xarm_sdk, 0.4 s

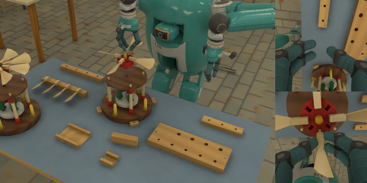R 423 -43 1071, -7 -6 -100, 10 -99 5, 7, tips 0 -13 145, 12 11 146, -12 11 146. L 369 315 1019, -9 -2 -100, 99 10 -9, 18, tips 0 18 145, 12 -17 146, -12 -16 146. Base. Camera 1414 628 1709, -68 -43 -59, -53 85 0
right.set_servo_cartesian([423.4, -42.5, 1071.1, 177.2, 4.3, 5.3])
right.set_gripper_position(50)
right.move_thumb(0.0, -13.2, 144.5)
right.move_index(11.5, 11.1, 146.1)
right.move_middle(-11.5, 11.4, 145.8)
left.set_servo_cartesian([369.2, 314.6, 1018.9, -174.8, 0.3, 95.9])
left.set_gripper_position(119)
left.move_thumb(0.0, 18.2, 145.2)
left.move_index(11.5, -16.8, 146.2)
left.move_middle(-11.5, -16.4, 146.3)
base.move(0.0, 0.0, 0.0)

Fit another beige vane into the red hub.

right.set_servo_cartesian([422.7, -43.2, 1055.0, 177.3, 4.4, 5.3])
right.set_gripper_position(0)
right.move_thumb(0.0, -6.2, 141.5)
right.move_index(11.5, 5.1, 144.1)
right.move_middle(-11.5, 6.6, 144.0)
left.set_servo_cartesian([369.0, 314.6, 1019.2, -174.8, 0.3, 95.9])
left.set_gripper_position(118)
left.move_thumb(0.0, 18.3, 145.2)
left.move_index(11.5, -16.7, 145.9)
left.move_middle(-11.5, -16.5, 146.2)
